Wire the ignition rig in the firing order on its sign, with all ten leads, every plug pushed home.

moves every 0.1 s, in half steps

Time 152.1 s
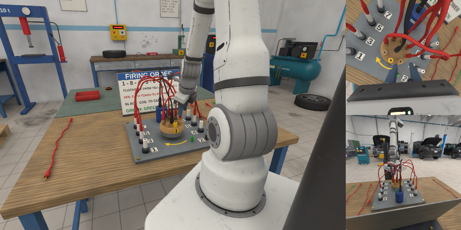C524 R514577443490591539552471580031e529447367

R557484537497468482500
R553486538497466484500
R549490536497466484500
R544496535497466484500
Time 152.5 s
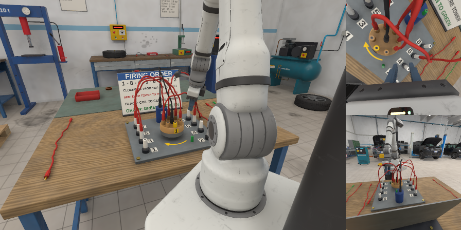C524 R525574451492593535527468591031e533448370

R541500536497464484500
R541504536497464484500
R539506536497466484500
R539508538497466484500
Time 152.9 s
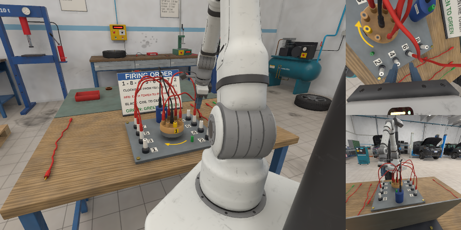C524 R534575458494595531499469595031e536451376

R539510540497466484500
R542512546498466486500
R543510552498466488500
R546510555496464489500
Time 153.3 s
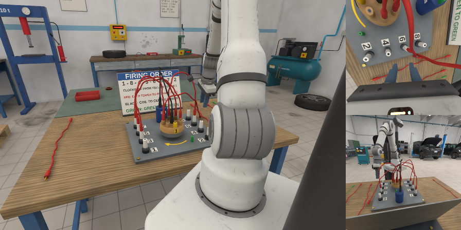C524 R543577468496596528472472592031e539456385

R547512559496464489500
R545514559498464488500
R540514558498464488500
R534516557498466488500
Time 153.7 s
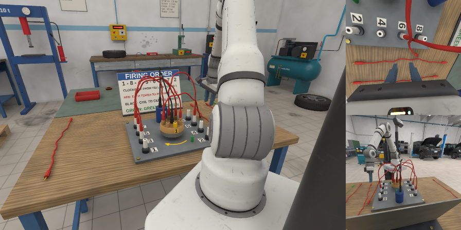C524 R552580481497597524446478581031e544463395

R525520555500466488500
R512526549500464486500
R501528544500464486500
R491532542501466484500
